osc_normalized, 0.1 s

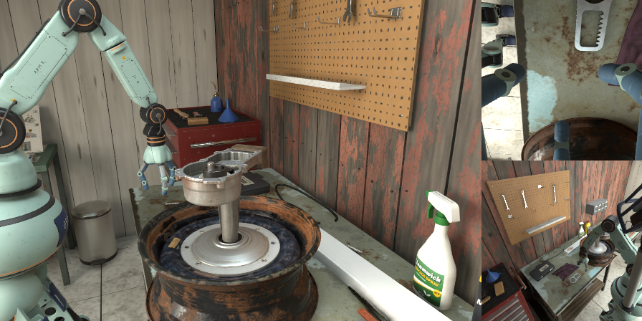R 403 76 165, -1 0 -100, 91 -41 0, 82, tips 0 -49 147, 42 25 147, -42 25 147. Base. Camera 275 -1110 610, 32 90 -30, 94 -34 -3

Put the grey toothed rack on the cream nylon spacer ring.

[0.046, 0.131, -0.060, 0.001, -0.005, -0.007, -0.16, 0.000, 0.000, 0.000, 0.000, 0.000, 0.000, 0.000, 0.000, 0.000, 0.000, 0.000, 0.000]
